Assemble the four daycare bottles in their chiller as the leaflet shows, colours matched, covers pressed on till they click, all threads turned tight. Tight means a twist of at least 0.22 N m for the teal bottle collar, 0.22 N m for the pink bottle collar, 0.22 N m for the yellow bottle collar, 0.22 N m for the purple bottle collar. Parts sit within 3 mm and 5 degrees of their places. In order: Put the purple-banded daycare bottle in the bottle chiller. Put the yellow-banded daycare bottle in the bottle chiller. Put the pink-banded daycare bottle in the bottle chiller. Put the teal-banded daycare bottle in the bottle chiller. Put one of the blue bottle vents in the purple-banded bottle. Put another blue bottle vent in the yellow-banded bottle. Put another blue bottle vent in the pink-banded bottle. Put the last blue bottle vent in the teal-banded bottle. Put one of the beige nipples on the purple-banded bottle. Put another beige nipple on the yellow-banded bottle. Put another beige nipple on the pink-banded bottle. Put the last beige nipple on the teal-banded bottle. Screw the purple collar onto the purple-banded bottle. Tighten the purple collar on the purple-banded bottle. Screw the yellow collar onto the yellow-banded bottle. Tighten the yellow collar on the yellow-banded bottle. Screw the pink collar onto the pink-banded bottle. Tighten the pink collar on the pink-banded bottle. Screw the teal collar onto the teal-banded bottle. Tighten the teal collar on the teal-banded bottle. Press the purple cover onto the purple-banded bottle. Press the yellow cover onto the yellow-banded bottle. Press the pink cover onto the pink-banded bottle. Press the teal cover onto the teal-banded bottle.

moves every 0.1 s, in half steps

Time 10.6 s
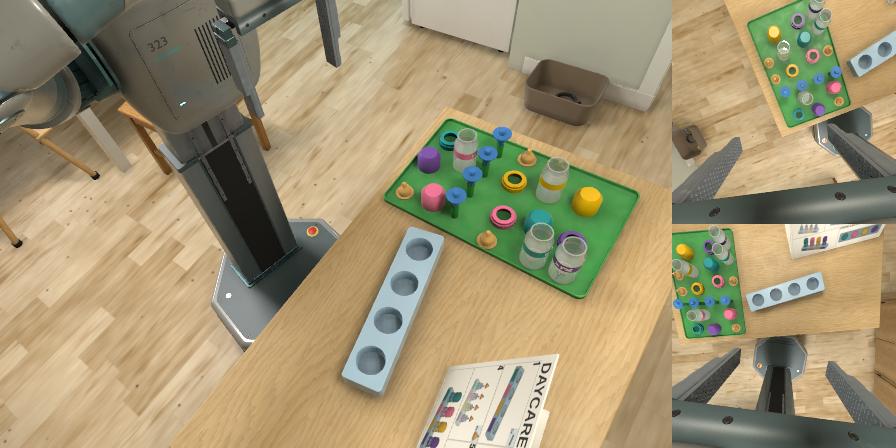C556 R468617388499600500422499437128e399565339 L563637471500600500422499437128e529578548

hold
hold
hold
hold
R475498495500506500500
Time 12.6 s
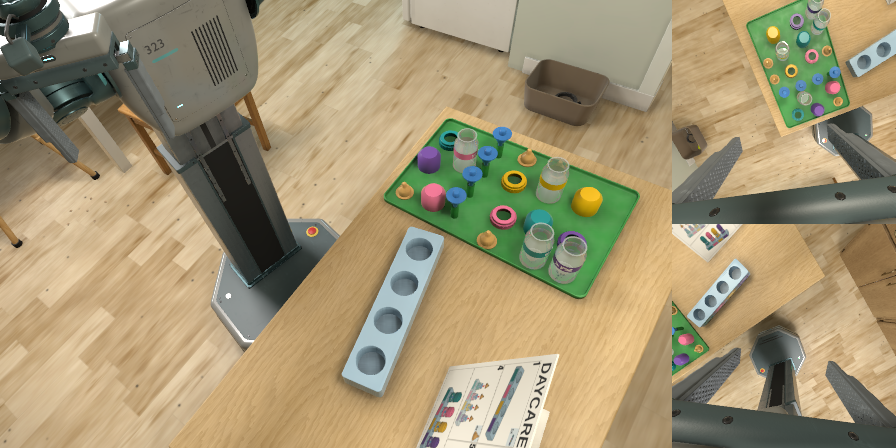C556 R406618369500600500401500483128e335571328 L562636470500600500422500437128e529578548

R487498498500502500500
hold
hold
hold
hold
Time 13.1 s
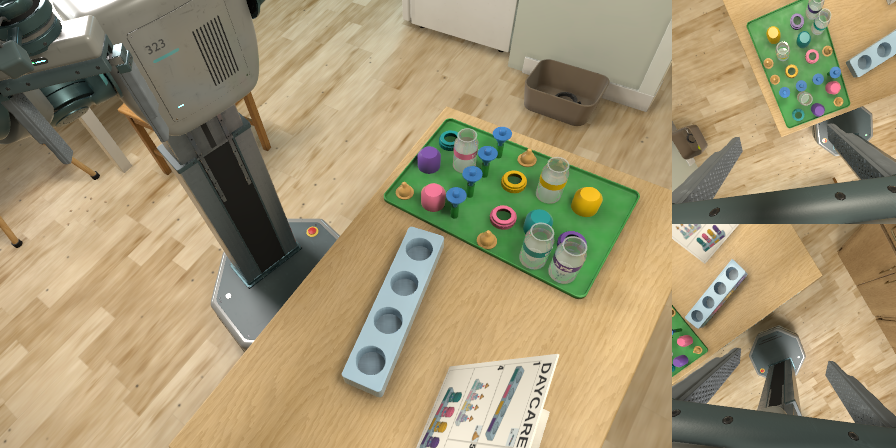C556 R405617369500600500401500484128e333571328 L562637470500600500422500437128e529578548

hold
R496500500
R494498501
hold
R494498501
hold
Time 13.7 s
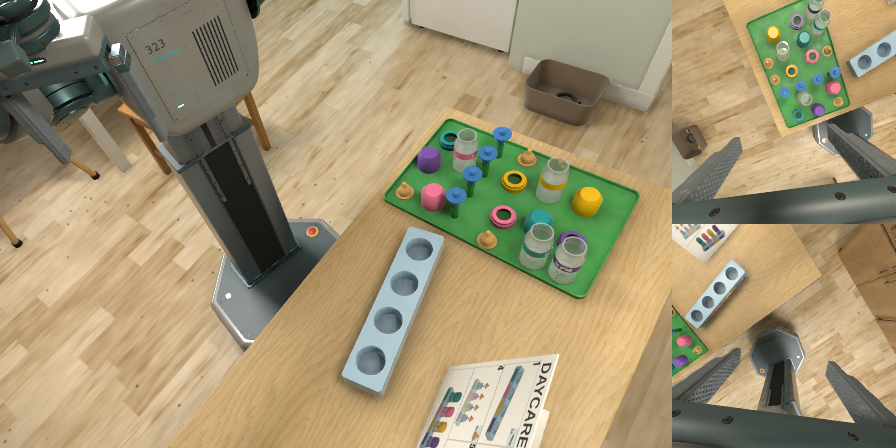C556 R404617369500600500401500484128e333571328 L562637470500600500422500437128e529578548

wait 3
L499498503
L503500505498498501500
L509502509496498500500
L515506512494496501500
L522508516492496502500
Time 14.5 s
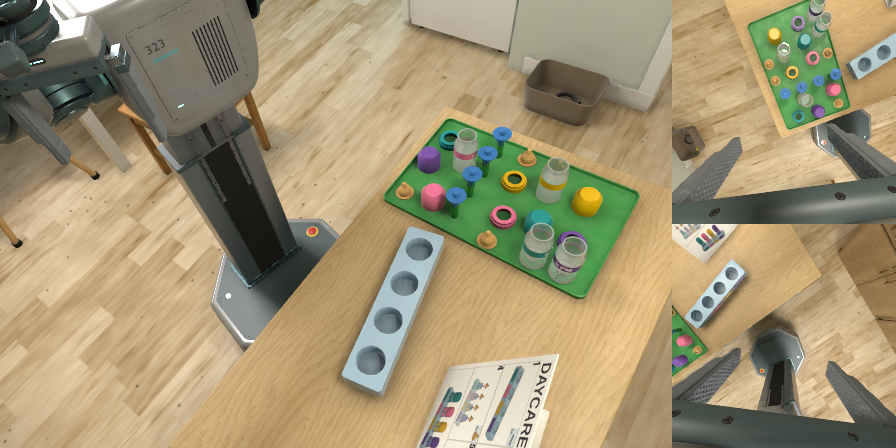C556 R404617369500600500401500484128e333571328 L564637471499600498423498436128e529580550

L528512519490494503500e504534520
L532518522488494502500e506544524
L538524525486494503500e507552526
L543530525484494504500e510564527
L546536523484494504500
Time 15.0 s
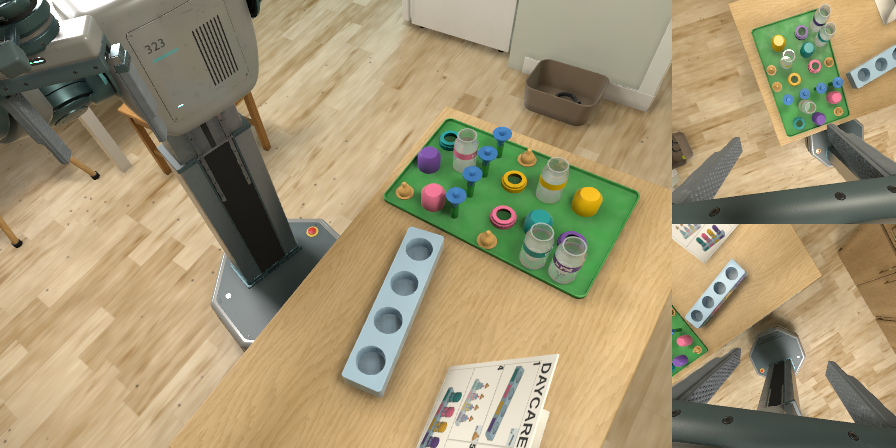C556 R404617369500600500401500484128e333571328 L572642476497599488426490434128e531590555

L547544520483494507500
L550552517483494507500
L549562511481496508500
L549568503481498508500e524598499
L548576493481500508500e528608490
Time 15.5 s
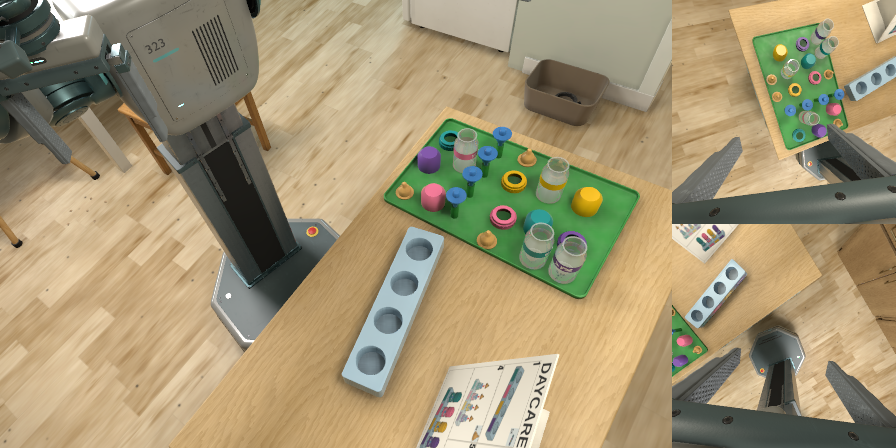C556 R405617369500600500401500484128e333571328 L582653478492597476428477434128e534607558

L545582478482502509500e533610476
L542586464484504508500e533614464
L538588448484506508500e541612449
L534590435486510507500e540608438
L529586417486512507500e544602420
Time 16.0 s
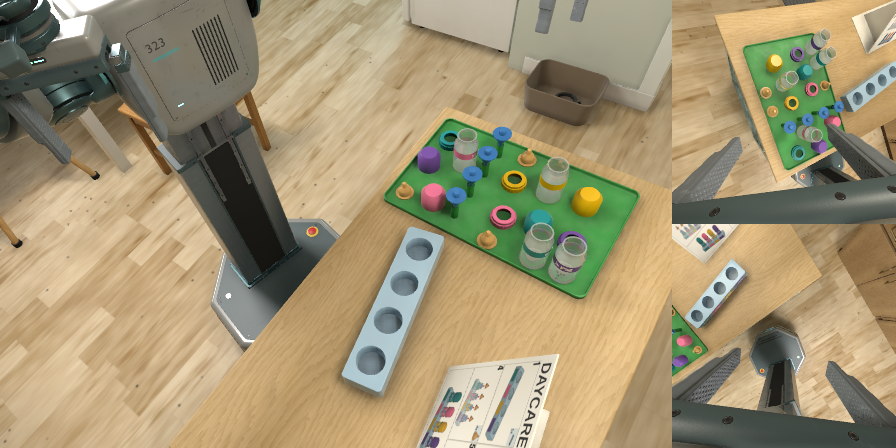C556 R405617369500600500401500484128e333571328 L591670470484592465428465440128e540628551

L525580401488516504500e545588409
L521572385490518503500e544578395
L515564374492522502500e543564385
L510554364493524499500e544552373
L503542356495526496500e539538369
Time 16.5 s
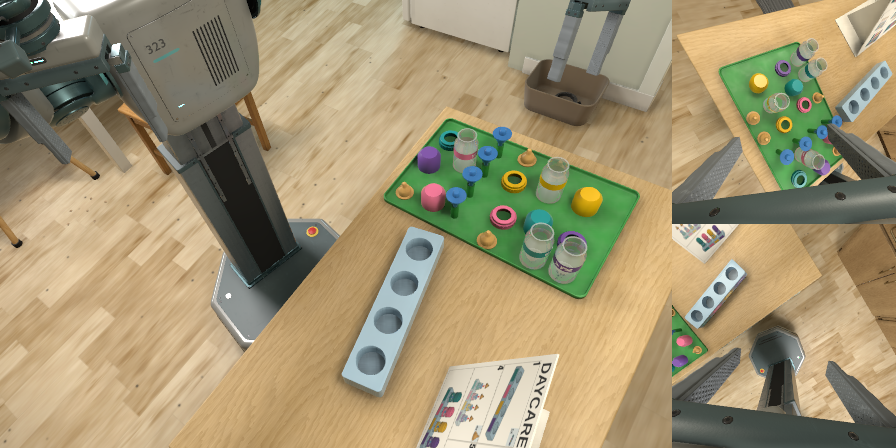C556 R405617369500600500401500484128e333571328 L595684447477590462422460453128e549643531

L499528352498526492500e537524361
L492516348500526491500e532510359
L488508348503526489500e528498352
L483504348508524489500e522486348
L476500352512522489500e515480343
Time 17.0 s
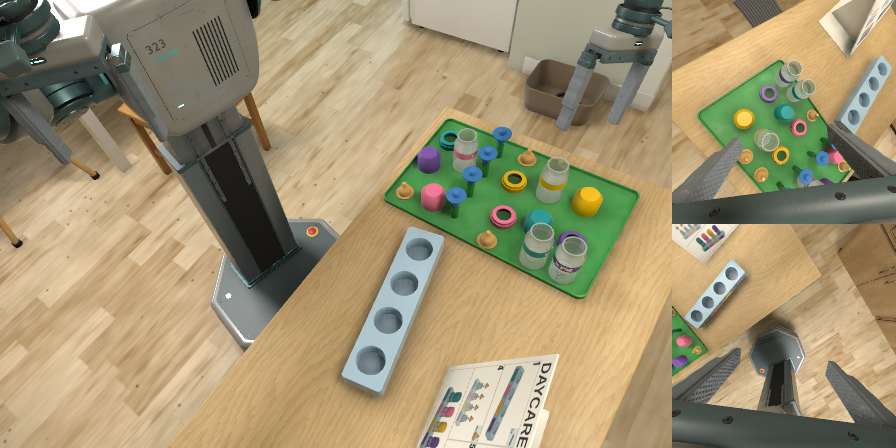C556 R405617369500600500401500484128e333571328 L594688417475591468413464467128e555645504

L471498359517518489500e508468347
L467494373520514487500e501462355
L466488384521510484500e495458362
L468482397523506483500e488454373
L471476407522506482500e482452380
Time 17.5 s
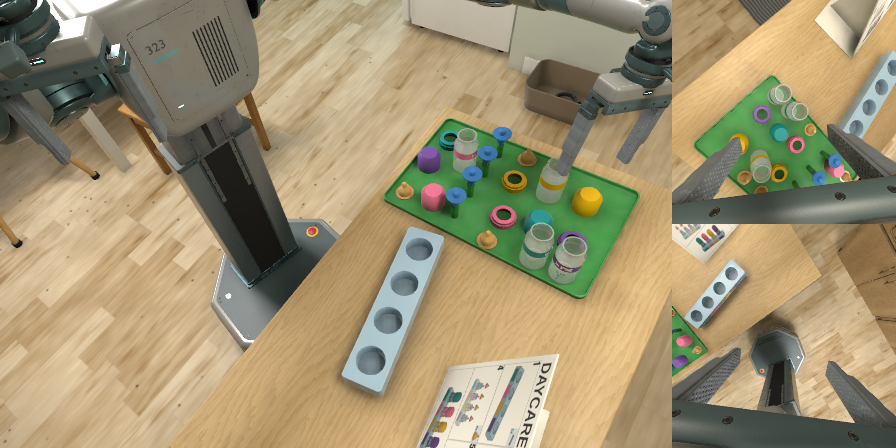C556 R404617369500600500401500484128e333571328 L589687393480597483407476471128e556638477

L476472416519504481500e481452386
L480468427517504480500e479454400
L483466437515502481500e478456410
L485466447513502482500e478456419
L487466455511502483500e478458432
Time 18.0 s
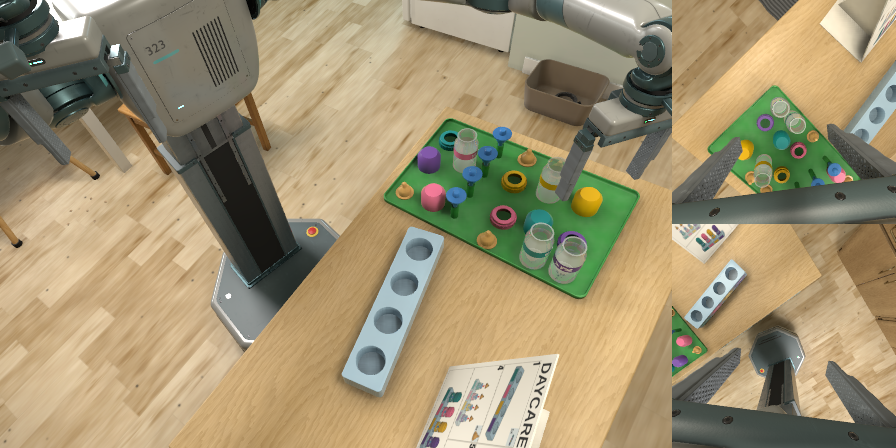C556 R404617369500600500401500484128e333571328 L585681379492600495405491471128e552629459

L490470464510502485500
L492474472507500487500
L494478480506500490500
L496484488
L497490495
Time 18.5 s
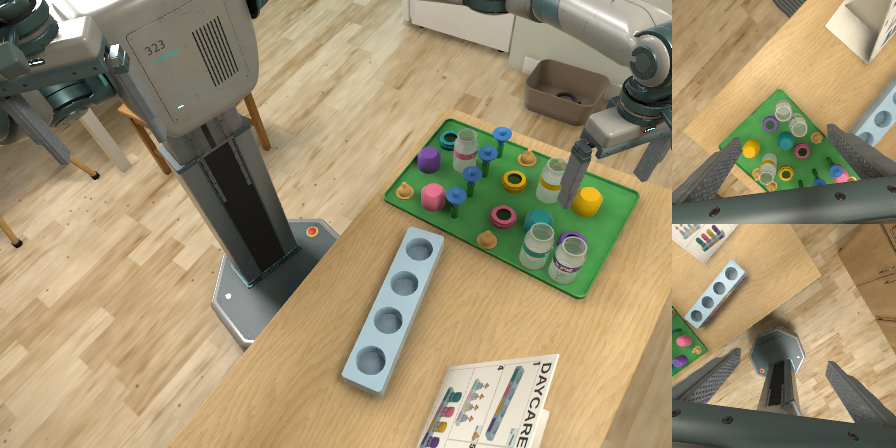C556 R404618369500600500401500484128e333571328 L584677374500600500404500471128e550624451

hold
hold
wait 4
L495496503
hold
hold
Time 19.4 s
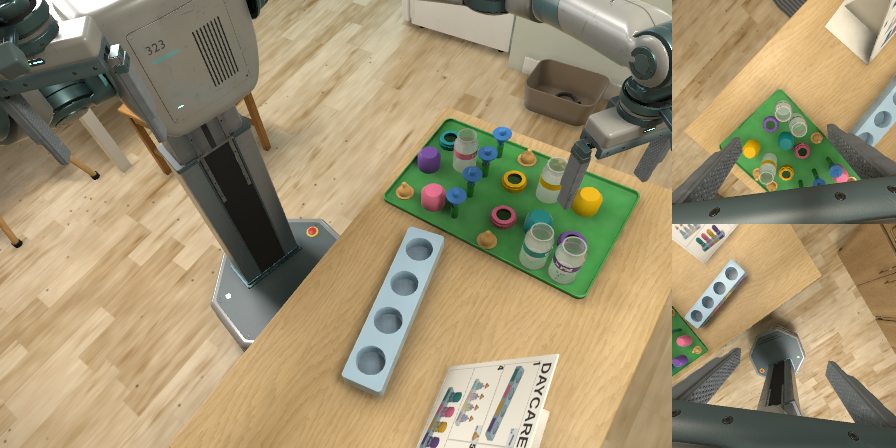C556 R404617369500600500401500484128e333571328 L584677373500600500404500471128e549624451

hold
hold
L497518504
L497542504500500500460
L497578504500500500460
L499602503500500500460
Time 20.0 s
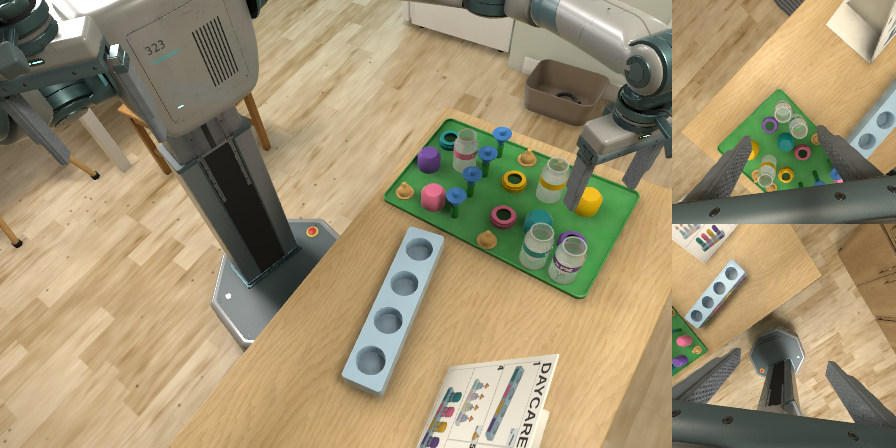C556 R404617369500600500401500484128e333571328 L584682374500600500404500471088e550627451

L500620504500500500470e496562497
L499628503e494564497
L499628503499500498500e492562497
L497624504e491560491
L497606504
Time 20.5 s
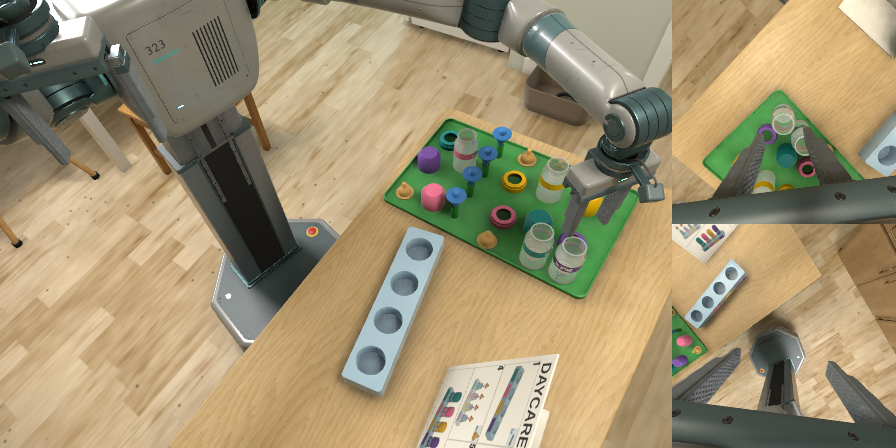C556 R404618369500600500401500484128e333571328 L584706374500600500404500471058e549639452

L497584504
L498552501
hold
hold
L497500504
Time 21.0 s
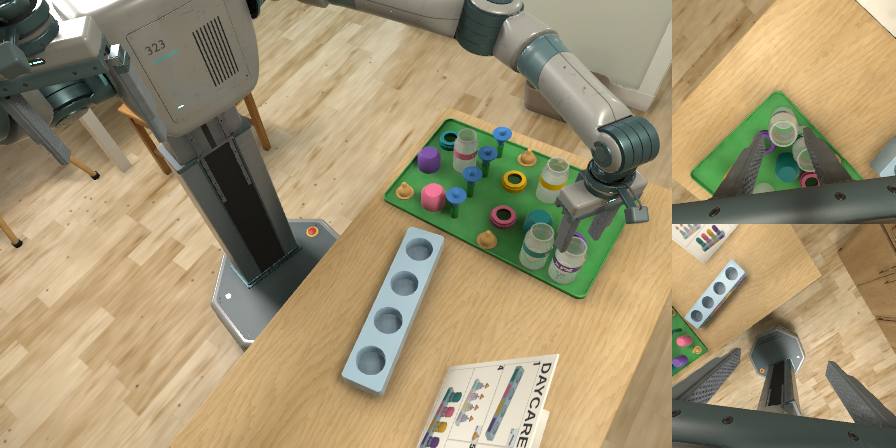C556 R404617369500600500401500484128e333571328 L584718374500600500404500471058e548644451

hold
hold
L499516503
L499534503
L499544503
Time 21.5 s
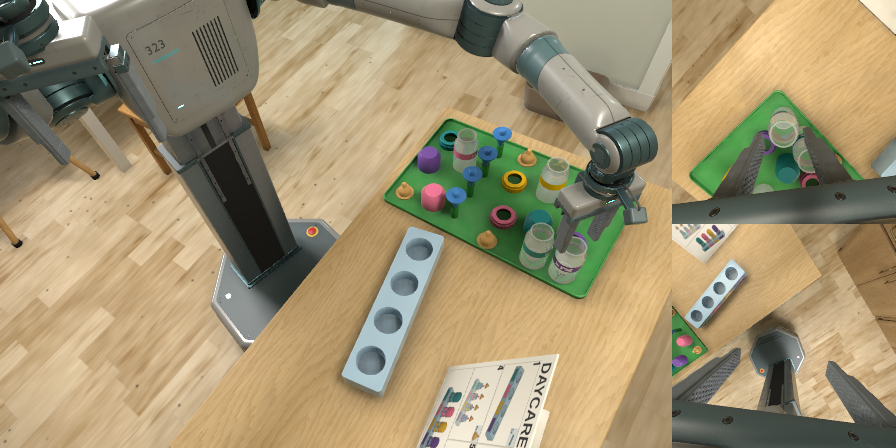C556 R404617369500600500401500484128e333571328 L584720374500600500404500471058e548645451

L501538502
L501524502
L499512503
hold
L496500502500500500496
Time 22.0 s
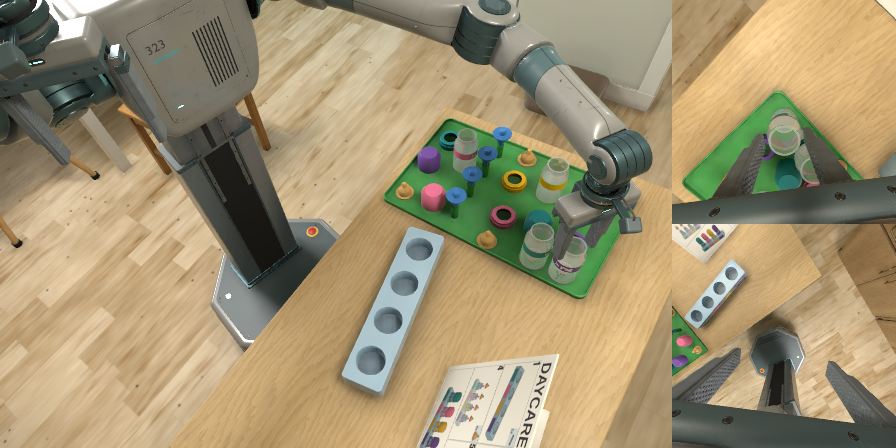C556 R404617369500600500401500484128e333571328 L585725374500600500404500471058e547648451

L496498502
L496498502500500500496
hold
L499498503500500500496
hold
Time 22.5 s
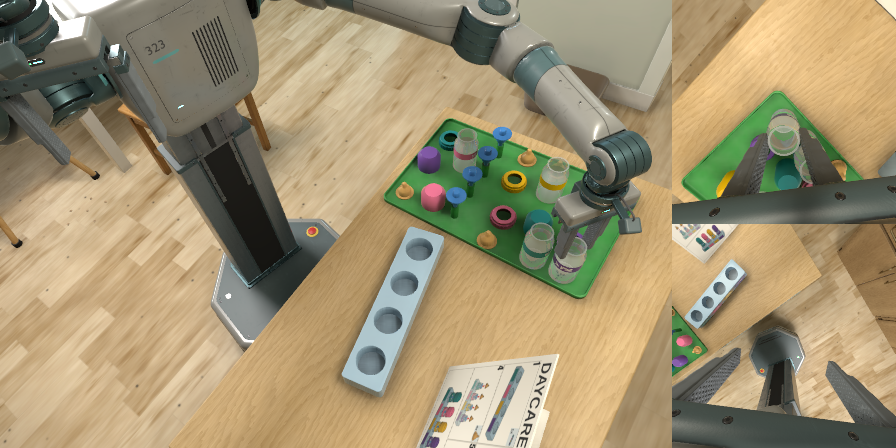C556 R404617369500600500401500484128e333571328 L584725374500600500404500471046e547648451

L499498503500500500496
hold
L496496502500500500496
hold
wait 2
L496474500
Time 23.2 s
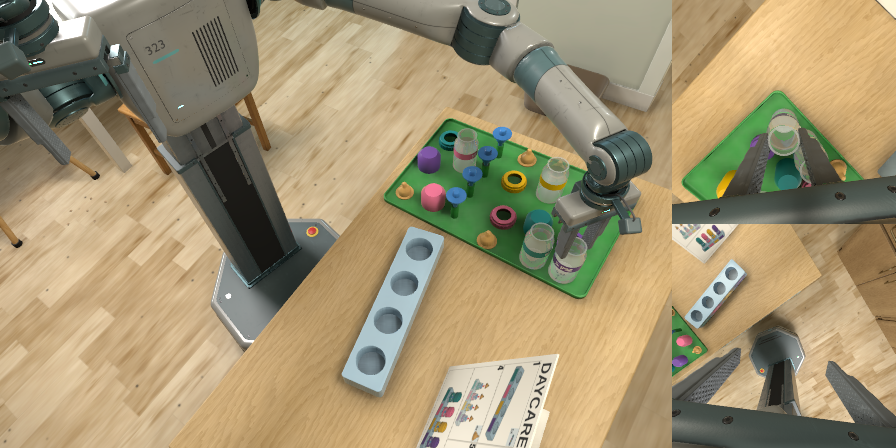C556 R404617369500600500401500484128e333571328 L584725374500600500404500471044e547648450

L487452493
L465434471
L439432448
L413444426e475476441
L400458413e466482427
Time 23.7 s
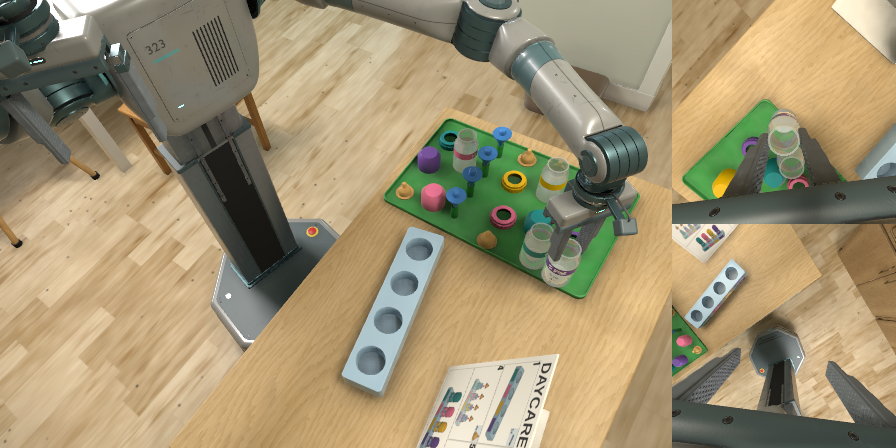C556 R404617369500600500401500484128e333571328 L575714366500600500404500471044e546644447

L393476409e459488422
L390484407e452492417
L387488410
L385490414
L381490420
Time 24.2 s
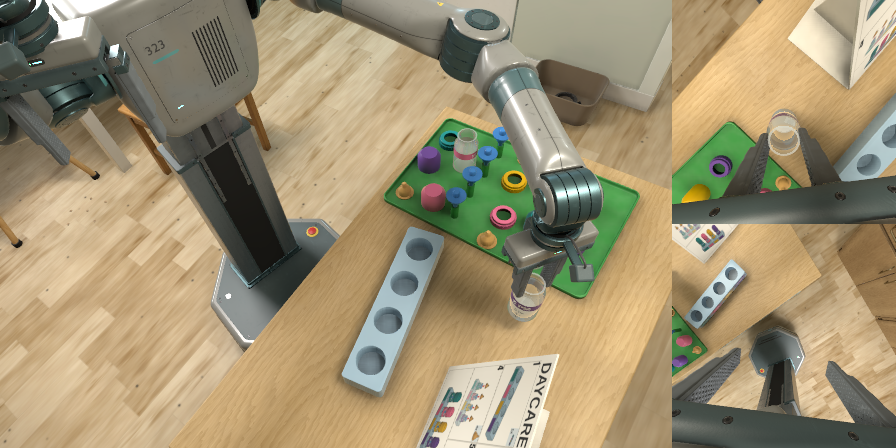C556 R404618369500600500401500484128e333571328 L554712347500600501404500471044e538642433

L377490425
L372490432498500501500
L366490439
L364490452e453504450
L361490463e458498454
